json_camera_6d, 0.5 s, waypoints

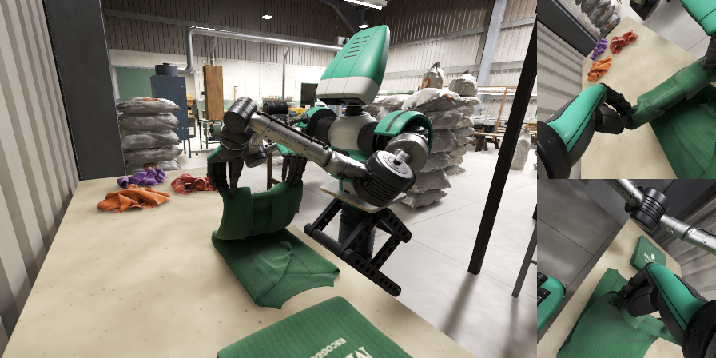R 81 2 778, -2 96 29, 47 26 -84, 0, tips 15 35 124, 22 48 125, 3 48 125, -13 47 121, -28 49 109. L -95 27 685, -1 96 29, 48 26 -84, 0, tips 13 -44 123, 23 -54 125, 4 -56 125, -13 -50 122, -28 -52 109. Base. Camera 1268, 1 -96 -29
{"right": {"position": [0.081, 0.002, 0.778], "rotation": [0.882, -0.122, 0.454, 0.470, 0.261, -0.843], "gripper": 0.000, "thumb": [0.015, 0.035, 0.124], "index": [0.022, 0.048, 0.125], "middle": [0.003, 0.048, 0.125], "ring": [-0.013, 0.047, 0.121], "little": [-0.028, 0.049, 0.109]}, "left": {"position": [-0.095, 0.027, 0.685], "rotation": [0.880, -0.129, 0.458, 0.476, 0.255, -0.842], "gripper": 0.000, "thumb": [0.013, -0.044, 0.123], "index": [0.023, -0.054, 0.125], "middle": [0.004, -0.056, 0.125], "ring": [-0.013, -0.050, 0.122], "little": [-0.028, -0.052, 0.109]}, "base": [0.000, 0.000, 0.000]}

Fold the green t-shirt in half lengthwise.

{"right": {"position": [0.082, 0.003, 0.777], "rotation": [0.882, -0.123, 0.454, 0.470, 0.262, -0.843], "gripper": 0.000, "thumb": [0.020, 0.073, 0.104], "index": [0.018, 0.026, 0.113], "middle": [0.005, 0.036, 0.119], "ring": [-0.013, 0.047, 0.121], "little": [-0.028, 0.050, 0.109]}, "left": {"position": [-0.094, 0.028, 0.684], "rotation": [0.879, -0.128, 0.459, 0.476, 0.256, -0.841], "gripper": 0.000, "thumb": [0.020, -0.076, 0.104], "index": [0.020, -0.037, 0.116], "middle": [0.005, -0.044, 0.120], "ring": [-0.013, -0.051, 0.121], "little": [-0.028, -0.052, 0.109]}, "base": [0.000, 0.000, 0.000]}
